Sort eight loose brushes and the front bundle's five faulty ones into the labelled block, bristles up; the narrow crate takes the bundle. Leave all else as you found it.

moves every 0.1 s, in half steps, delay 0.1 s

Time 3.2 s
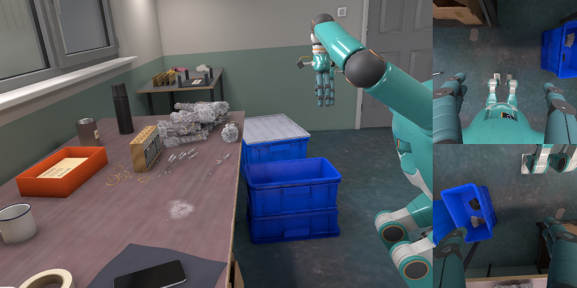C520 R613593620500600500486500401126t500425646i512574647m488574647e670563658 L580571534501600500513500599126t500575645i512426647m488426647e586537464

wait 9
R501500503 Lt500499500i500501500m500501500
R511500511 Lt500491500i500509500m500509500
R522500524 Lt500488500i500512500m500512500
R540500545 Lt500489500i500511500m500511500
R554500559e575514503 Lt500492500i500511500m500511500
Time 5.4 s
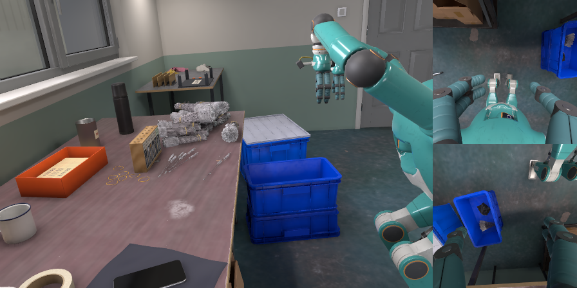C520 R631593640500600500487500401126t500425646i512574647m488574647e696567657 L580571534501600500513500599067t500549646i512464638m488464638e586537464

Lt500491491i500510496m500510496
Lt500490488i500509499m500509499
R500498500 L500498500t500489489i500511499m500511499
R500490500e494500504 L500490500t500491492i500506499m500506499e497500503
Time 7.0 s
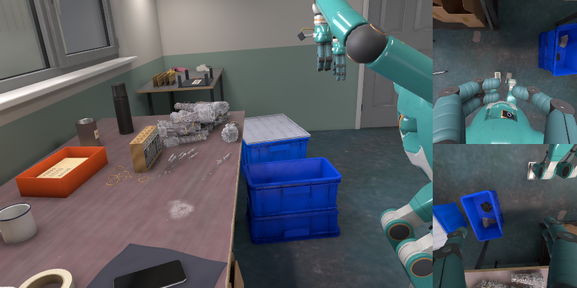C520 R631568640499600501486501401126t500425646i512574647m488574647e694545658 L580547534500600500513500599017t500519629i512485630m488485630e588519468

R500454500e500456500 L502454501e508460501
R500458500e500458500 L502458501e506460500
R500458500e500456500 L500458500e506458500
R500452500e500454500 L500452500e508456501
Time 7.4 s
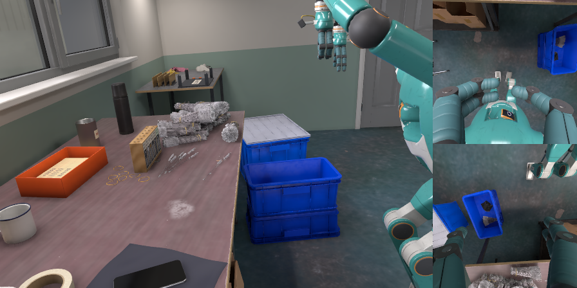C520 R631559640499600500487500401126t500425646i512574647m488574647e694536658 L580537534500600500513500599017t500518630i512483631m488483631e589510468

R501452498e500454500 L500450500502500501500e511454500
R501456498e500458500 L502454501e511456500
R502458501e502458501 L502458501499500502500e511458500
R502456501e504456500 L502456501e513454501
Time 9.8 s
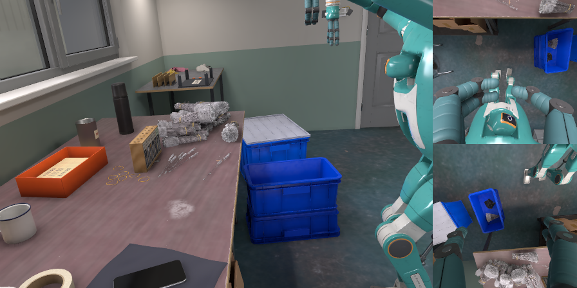C520 R620533646500600500484500401126t500425646i512574647m488574647e684505663 L567512542500600500515500599017t500518630i512483631m488483631e582484479

B556487486
B560486486
B563485485
B566484484
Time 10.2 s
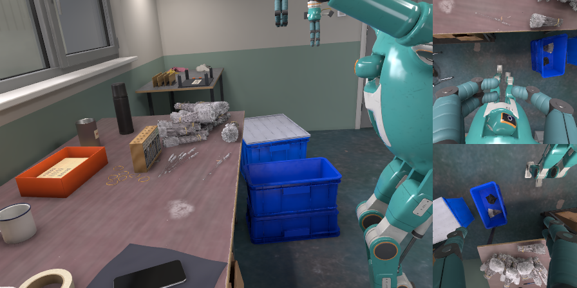C520 R602533659500600500480500402126t500425646i512574647m488574647e666505672 L544512556501600500519500598017t500518630i512483631m488483631e556484493

B568483483
B568483484
B568484484
B566485484
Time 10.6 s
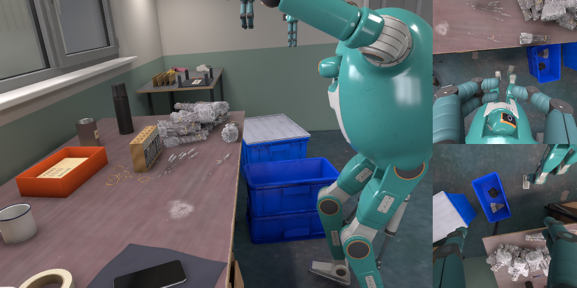C520 R580533675500600500475500403126t500425646i512574647m488574647e646505685 L518512575501600499524500597017t500518630i512483631m488483631e526484511

B563485485
B559486486
B554487487
B548489488
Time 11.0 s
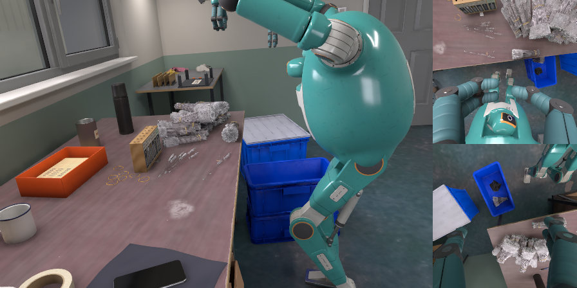C520 R562533689500600500471500404126t500425646i512574647m488574647e628505696 L495512593501600499528501596017t500518630i512483631m488483631e501484528

B542490490
B534492492
B526494494
B518496495
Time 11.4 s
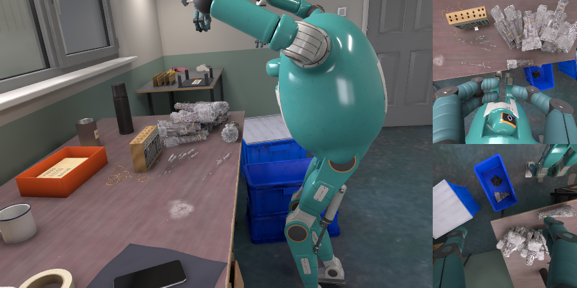C520 R550533700501600500468500405126t500425646i512574647m488574647e618505704 L480512605501600499531501595017t500518630i512483631m488483631e487484539

B510498497
hold
hold
hold
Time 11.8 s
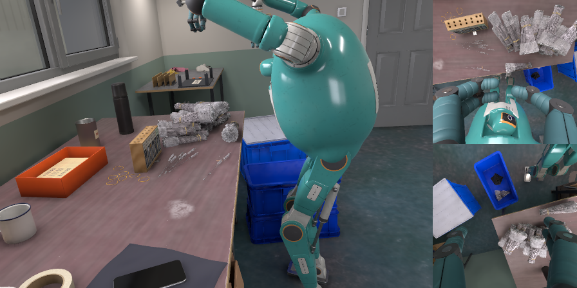C520 R548533702500600500468500405126t500425646i512574647m488574647e616505705 L478512608501600499532500595017t500518630i512483631m488483631e484484540

hold
hold
hold
L502500501
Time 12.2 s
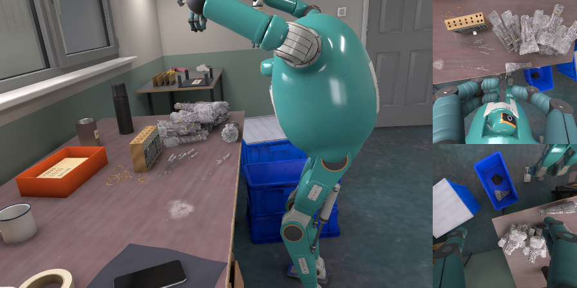C520 R548533701500600500468500405126t500425646i512574647m488574647e616505705 L478512607501600499532500595017t500518630i512483631m488483631e484484540

L505502504503502497500
L511506509505506493500
L514510512508508490500e495506496
L520512519512510486500e494506493
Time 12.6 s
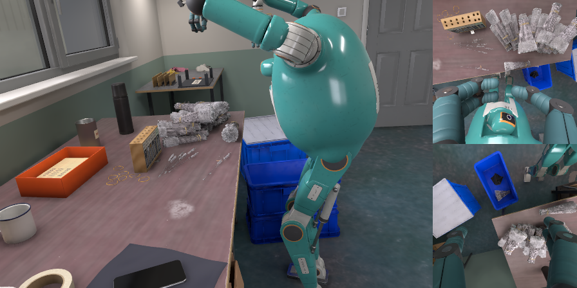C520 R548533701500600500468500405126t500425646i512574647m488574647e616505705 L479513609504600502534497594017t500518630i512483631m488483631e484485540

L526512521516512483500e490512492
L533514525517514479500e489518491
L540510529521514476500e489516489
L545508532525516471500e487520488
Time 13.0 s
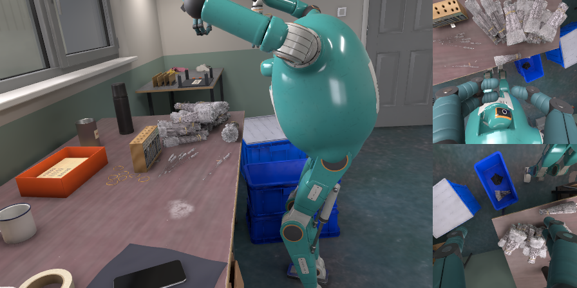C520 R548533701500600500468500405126t500425646i512574647m488574647e616505705 L486515614518598513541481589017t500518630i512483631m488483631e482488538

L550506531528516468500e485526485
L554496531532514465500e484526481
L558490533533512462500e484530481
L558480533535510458500e482534480
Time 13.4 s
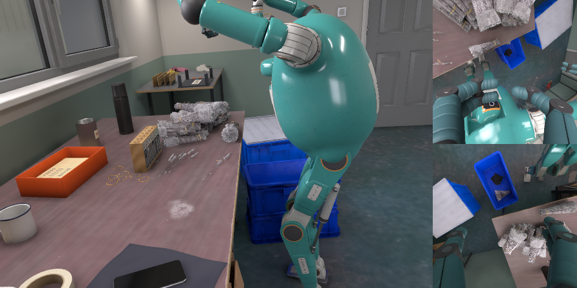C520 R548533701500600500468500405126t500425646i512574647m488574647e616505705 L498516622542585530542452577017t500518630i512483631m488483631e478494535

L557466530538508455500e483532478
L551460528540504451500e482538475
L544446525540498450500e485538474
L531440524537492446500e485542472
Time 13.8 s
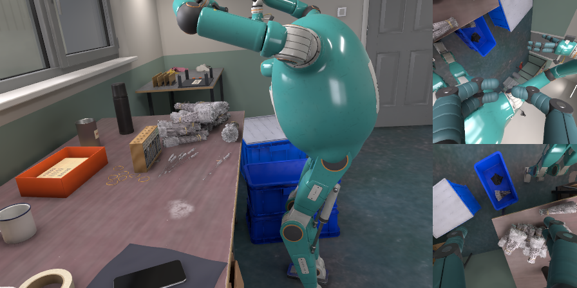C520 R548533701500600500468500405126t500425646i512574647m488574647e616505705 L510507629568555549523421557017t500518630i512483631m488483631e475501530

L517436522536488444500e485544472
L499432519534482443500e486546471
L478434517529474441500e489546469
L460440518523470440500e491544470
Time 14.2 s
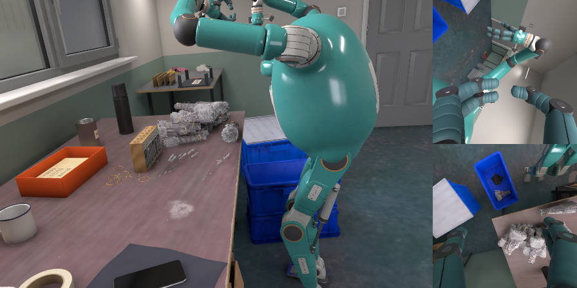C520 R548533701500600500468500405126t500425646i512574647m488574647e616505705 L513492634574510566482408534017t500518630i512483631m488483631e472510524

L441454521514466439500e492542473
L428474527503462436500e494540478
L420490532490460435500e497534481
L412510535483462432500e498532488
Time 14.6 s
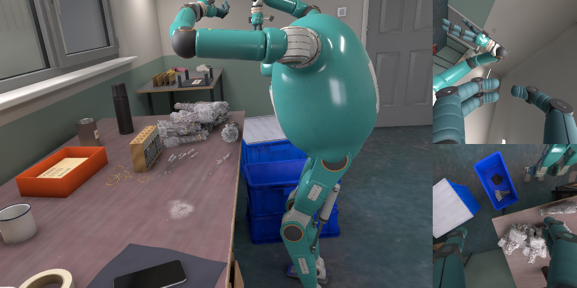C520 R548533701500600500468500405126t500425646i512574647m488574647e616505705 L499483640550475583436425516017t500518630i512483631m488483631e471518519

L409534536477464430500
L412558535469464429500
L415576528464464429500
L423594518461464432500e499520497
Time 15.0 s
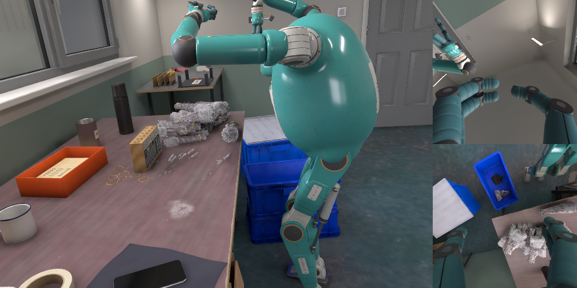C520 R548533701500600500468500405126t500425646i512574647m488574647e616505705 L478492647511477597405470504017t500518630i512483631m488483631e471523518

L432610509458464433500e500522500
L444622501458466435500
L453620489456464439500
L462628476454464438500
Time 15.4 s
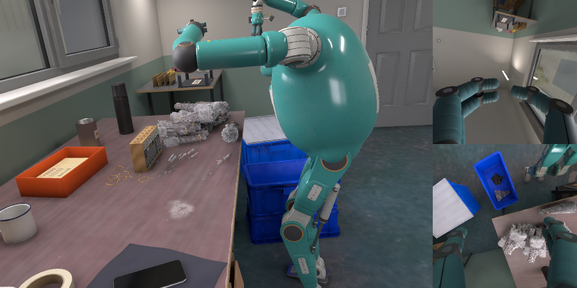C520 R548533701500600500468500405126t500425646i512574647m488574647e616505705 L464517648481509598404518480017t500518630i512483631m488483631e471527518

L468626461457460437500
L470630442457454432500
L471632423459446427500
L474624411466440425500
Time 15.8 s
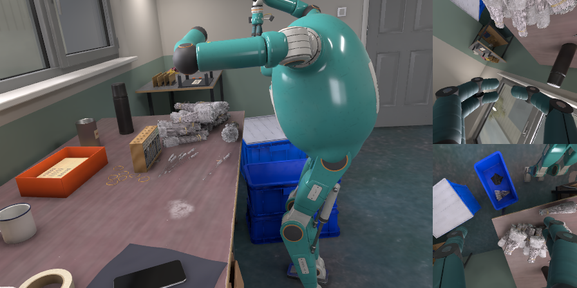C520 R548533701500600500468500405126t500425646i512574647m488574647e616505705 L457546637467551580433547442017t500518630i512483631m488483631e471529517

L479610409473438430500e500514478
L485594410476438438500e501506477
L491584412479438446500e503508477
L498572417481440451500e503510477
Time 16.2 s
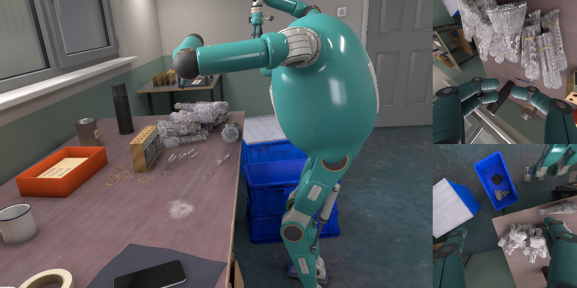C520 R548533701500600500468500405126t500425646i512574647m488574647e616505705 L454570616470580552494552415017t500518630i512483631m488483631e472532511

L503564419482442456500e502510479
L506558422479446461500
L508548428481450466500
L512542434482452471500
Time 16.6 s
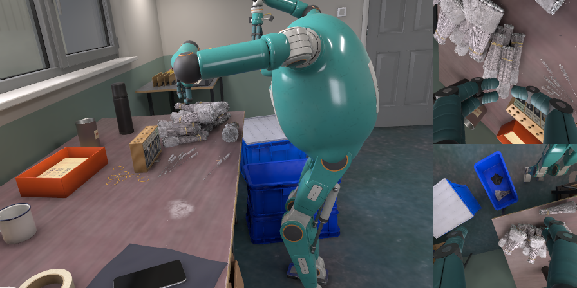C520 R548533701500600500468500405126t500425646i512574647m488574647e616505705 L455583598480594529544535417017t500518630i512483631m488483631e472534507

L513534438482456475500
L512530444483462478500
L514526450484466481500
L513520458486470486500
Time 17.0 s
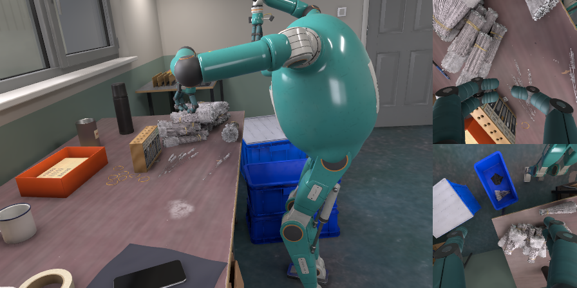C520 R548533701500600500468500405126t500425646i512574647m488574647e616505705 L459591585491599512573515433017t500518630i512483631m488483631e473536503

L511516463487474488500
L510512470489480491500
L508508475490484492500
L504506484493488495500
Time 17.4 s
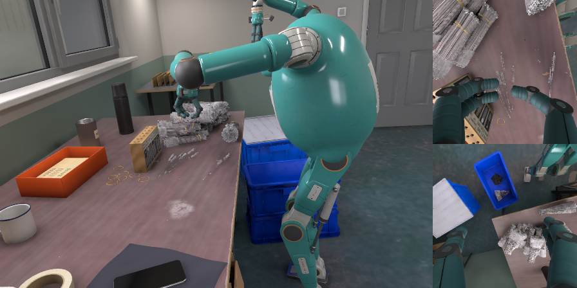C520 R548533701500600500468500405126t500425646i512574647m488574647e616505705 L461594577498600502585503447017t500518630i512483631m488483631e474537502

L502504490
L502502496498498499500
hold
hold
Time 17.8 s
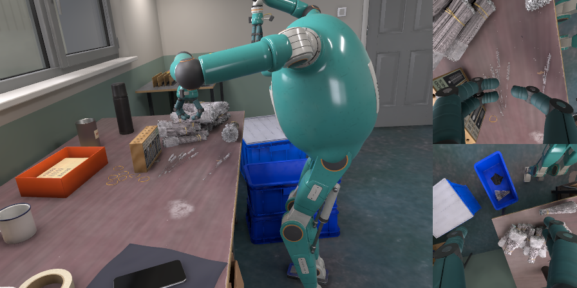C520 R548533701500600500468500405126t500425646i512574647m488574647e616505705 L462594575500600500587500450017t500518630i512483631m488483631e474537502

hold
L500514500
L500534500
L500558500
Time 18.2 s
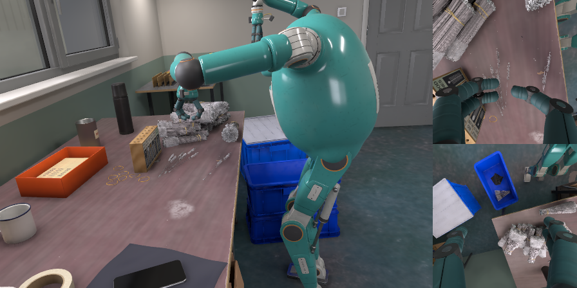C520 R548533701500600500468500405126t500425646i512574647m488574647e616505705 L462596575500600500587500450017t500518630i512483631m488483631e474539502

L499576502
L499586502
L500584500502500501500
L500564500e508526501
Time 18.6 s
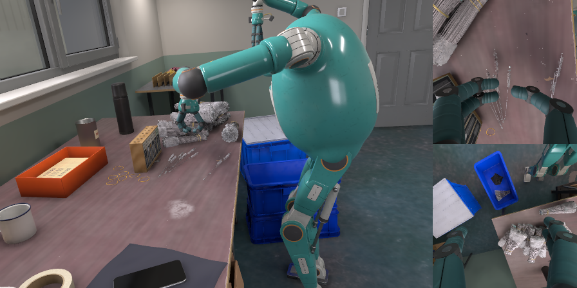C520 R548533701500600500468500405126t500425646i512574647m488574647e616505705 L462613575500600500587500450017t500518630i512483631m488483631e476548502

L500544500
L497520501
hold
hold
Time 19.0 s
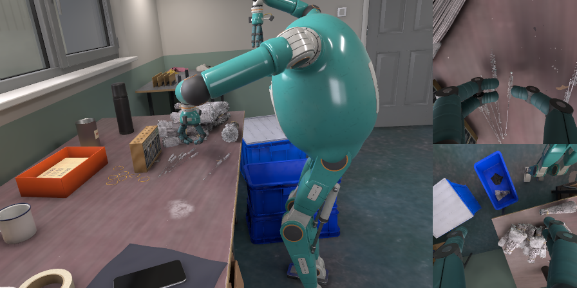C520 R548533701500600500468500405126t500425646i512574647m488574647e616505705 L462621575500600500587500450017t500518630i512483631m488483631e476550503

hold
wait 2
L502512490503500503500
L503524477504500506500
L503532471505502509500
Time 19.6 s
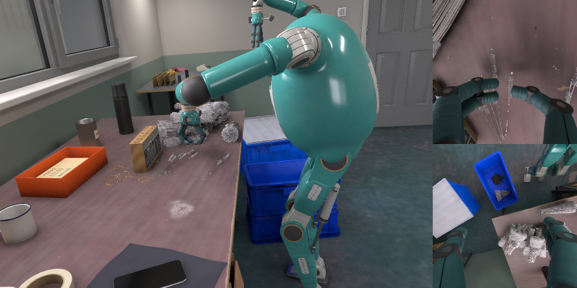C520 R548533701500600500468500405126t500425646i512574647m488574647e616505705 L462623574498600501587502450017t500518630i512483631m488483631e477551500

L502532475505502509500
L501528483504500506500
L500522494
L501520498
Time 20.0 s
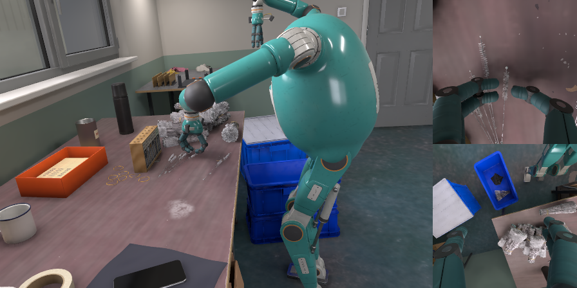C520 R548533701500600500468500405126t500425646i512574647m488574647e616505705 L463629569493600505586508450017t500518630i512483631m488483631e480554495

L500518500
L500512500
hold
hold
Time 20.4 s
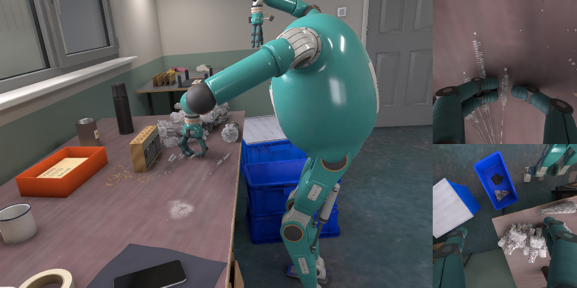C520 R548533701500600500468500405126t500425646i512574647m488574647e616505705 L463632569493600505586508450017t500518630i512483631m488483631e480555496

hold
L500504500
L500508500
hold
hold
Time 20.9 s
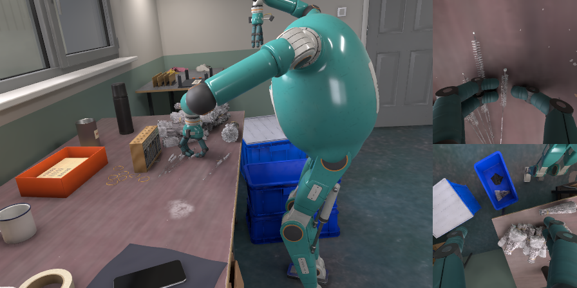C520 R548533701500600500468500405126t500425646i512574647m488574647e616505705 L463633569493600505586508450017t500518629i512483631m488483631e480555496

hold
Lt500496501i500505500m500505500
hold
Lt500496501i500505500m500505500
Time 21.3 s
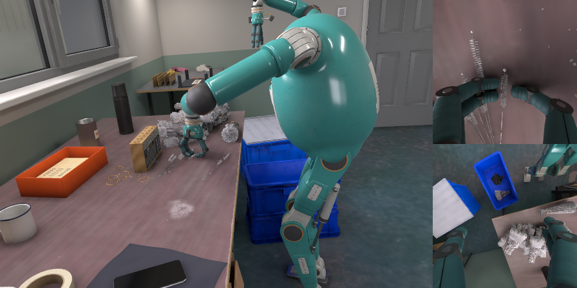C520 R548533701500600500468500405126t500425646i512574647m488574647e616505705 L463633569493600505586508450013t500516629i512485631m488485631e480555496

Lt500497501i500505500m500505500
Lt500497500i500505500m500505500
Lt500502500i500505500m500505500
Lt500500499i500501499m500501499
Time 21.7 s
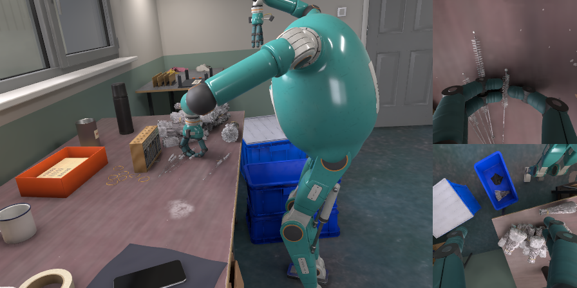C520 R548533701500600500468500405126t500425646i512574647m488574647e616505705 L463632569493600505586509450005t500513629i512490631m488490631e480555496

Lt500497498i500502498m500502498
Lt500494497i500503497m500503497
hold
L500502500t500494498i500504498m500505498
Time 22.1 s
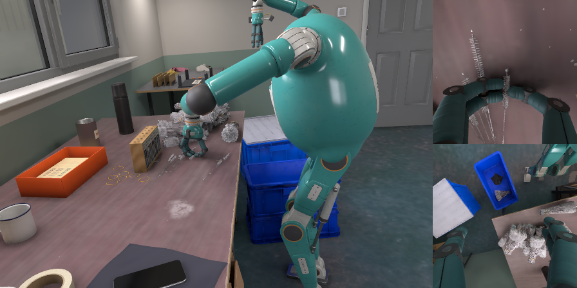C520 R548533701500600500468500405126t500425646i512574647m488574647e616505705 L463633569493600505586508450004t500512628i512491630m488491630e480555496

hold
Lt500495498
hold
hold
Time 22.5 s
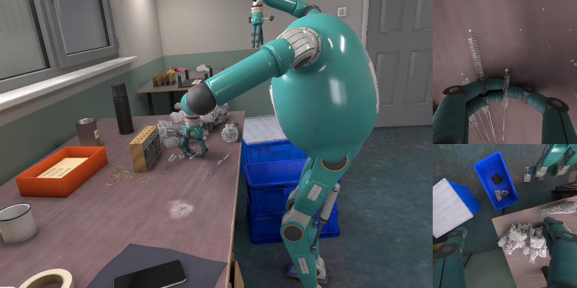C520 R548533701500600500468500405126t500425646i512574647m488574647e616505705 L463633569493600505586508450004t500512628i512490630m488491630e480555496

hold
L500480500
L498460499502500501500
L495446496507494505500
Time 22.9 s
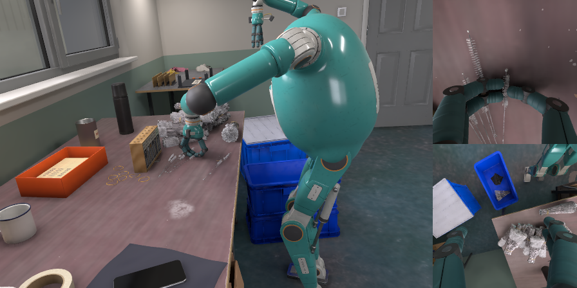C520 R548533701500600500468500405126t500425646i512574647m488574647e616505705 L463630569493600505586508450003t500512629i512491630m488491630e480553495

L490446492515488506500
L484440487526480511500
L480438481535472514500e524470421
L475434477542466519500
